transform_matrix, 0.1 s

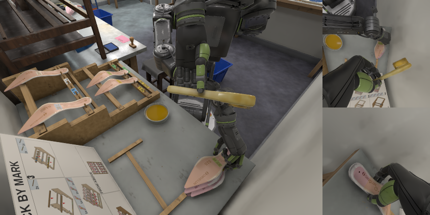R 639 137 841, 31 -23 -92, 58 81 -1, 40, tips 17 18 126, 21 73 126, 4 73 126, -10 40 66, -22 39 60. L 651 5 1156, 92 18 -35, 38 -12 92, 4, tips 14 -39 125, 21 -56 124, 3 -59 125, -13 -59 121, -28 -65 110. Base. Camera 924 -16 1387, -65 -16 -75, -23 97 -1
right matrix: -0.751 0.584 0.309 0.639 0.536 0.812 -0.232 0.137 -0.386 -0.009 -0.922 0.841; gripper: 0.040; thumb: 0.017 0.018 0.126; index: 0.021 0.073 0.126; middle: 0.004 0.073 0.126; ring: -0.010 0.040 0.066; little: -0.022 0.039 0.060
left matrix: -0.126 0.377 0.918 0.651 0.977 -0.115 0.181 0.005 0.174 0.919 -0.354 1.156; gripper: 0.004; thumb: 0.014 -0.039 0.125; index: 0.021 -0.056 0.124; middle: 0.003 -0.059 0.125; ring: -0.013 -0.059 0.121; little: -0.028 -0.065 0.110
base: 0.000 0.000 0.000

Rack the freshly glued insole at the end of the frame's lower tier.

right matrix: -0.750 0.585 0.308 0.639 0.537 0.811 -0.232 0.137 -0.385 -0.008 -0.923 0.843; gripper: 0.025; thumb: 0.019 0.045 0.120; index: 0.020 0.060 0.124; middle: 0.004 0.061 0.122; little: -0.021 0.039 0.060
left matrix: -0.126 0.377 0.918 0.651 0.977 -0.116 0.181 0.005 0.175 0.919 -0.354 1.156; gripper: 0.000; thumb: 0.016 -0.053 0.119; index: 0.020 -0.047 0.121
